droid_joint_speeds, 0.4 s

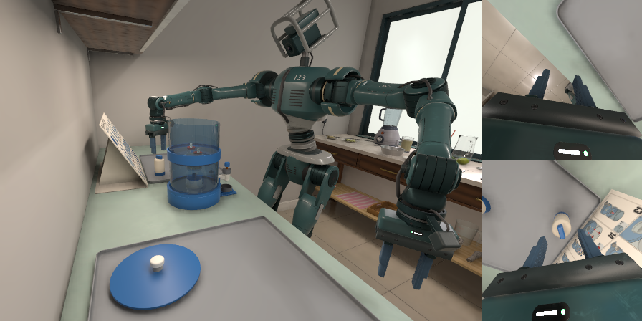R joints 78 44 -86 64 -96 82 -105, 569 -346 128, 0 0 -100, 82 57 0, 60. L joints 90 70 -122 55 -70 64 6, 429 617 84, 1 0 -100, 42 -91 1, 46. Torso joints 431. Base. Camera 913 715 407, -59 -75 -28, -80 60 6

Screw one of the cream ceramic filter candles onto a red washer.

[-0.05, -0.02, -0.01, -0.04, -0.01, -0.05, -0.02, 0.46, 0.00, 0.00, 0.00, 0.00, 0.00, 0.00, 0.00, 0.58, 0.000, 0.000, 0.000, 0.000]
